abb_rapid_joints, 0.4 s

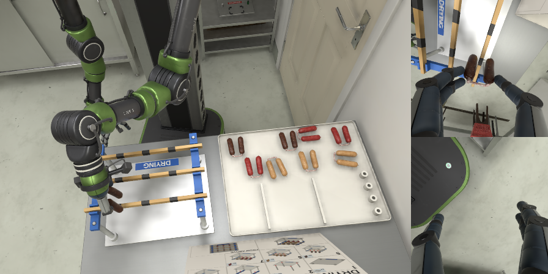R joints 38 -4 29 -2 -54 -2, 146 -273 482, 14 -10 -99, 81 -57 17, 126, tips 0 -75 146, 12 74 147, -12 74 147. L joints -22 29 98 -25 -95 -139, 627 42 1061, 3 -9 -100, 89 45 -2, 52, tips 0 35 146, 12 -34 147, -12 -33 147. Torso joints 677. Base. Camera 845 383 1820, -48 -13 -87, -16 98 -6
T_ROB_R: MoveAbsJ [37.8,-4.4,28.5,-1.5,-54.3,-1.5], vmax, fine, tool0;
T_ROB_R: g_MoveTo 126.1;
T_ROB_R: Set_thumb [0.0,-74.9,145.6];
T_ROB_R: Set_index [11.5,73.7,146.7];
T_ROB_R: Set_middle [-11.5,73.7,146.7];
T_ROB_L: MoveAbsJ [-21.7,29.2,97.9,-25.3,-95.3,-138.8], vmax, fine, tool0;
T_ROB_L: g_MoveTo 51.6;
T_ROB_L: Set_thumb [0.0,35.1,145.7];
T_ROB_L: Set_index [11.5,-34.5,147.1];
T_ROB_L: Set_middle [-11.5,-32.8,146.7];
Set_torso [676.9];
Set_base [0.0,0.0,0.0];

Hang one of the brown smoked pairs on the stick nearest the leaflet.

T_ROB_R: Set_thumb [0.0,-74.8,145.6];
T_ROB_R: Set_index [11.5,73.6,146.8];
T_ROB_R: Set_middle [-11.5,73.6,146.8];
T_ROB_L: MoveAbsJ [-21.6,28.7,97.7,-23.8,-93.9,-139.5], vmax, fine, tool0;
T_ROB_L: g_MoveTo 49.8;
T_ROB_L: Set_thumb [0.0,34.2,145.4];
T_ROB_L: Set_index [11.5,-32.7,146.9];
T_ROB_L: Set_middle [-11.5,-32.6,146.7];
Set_base [0.0,0.1,0.0];
